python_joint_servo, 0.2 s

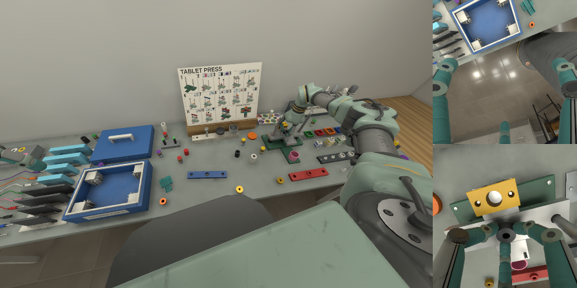R joints 71 58 -87 51 -115 87 -69, 510 -578 92, 0 -1 -100, -80 -59 0, 25, tips 0 -19 146, 19 11 146, -18 11 147. L joints 131 67 -96 122 -111 138 -83, 329 329 451, 0 0 -100, 0 -100 0, 142, tips 0 82 147, 71 -41 147, -71 -41 147. Torso joints 472. Base. Camera 97 -24 682, 59 -20 -78, -31 -95 0
right.servo_j([1.242, 1.018, -1.522, 0.892, -2.009, 1.522, -1.211])
right.gripper.move(0.025)
right.move_thumb(0.000, -0.019, 0.146)
right.move_index(0.019, 0.011, 0.146)
right.move_middle(-0.018, 0.011, 0.147)
left.servo_j([2.294, 1.165, -1.677, 2.132, -1.932, 2.406, -1.443])
left.gripper.move(0.142)
left.move_thumb(0.000, 0.082, 0.147)
left.move_index(0.071, -0.041, 0.147)
left.move_middle(-0.071, -0.041, 0.147)
torso.move(0.472)
base.move(0.000, 0.000, 0.000)

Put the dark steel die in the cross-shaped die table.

right.servo_j([1.256, 1.042, -1.526, 0.938, -2.020, 1.537, -1.185])
right.gripper.move(0.028)
right.move_thumb(0.000, -0.021, 0.146)
right.move_index(0.021, 0.012, 0.146)
right.move_middle(-0.019, 0.012, 0.147)
left.servo_j([2.295, 1.166, -1.676, 2.133, -1.932, 2.407, -1.443])
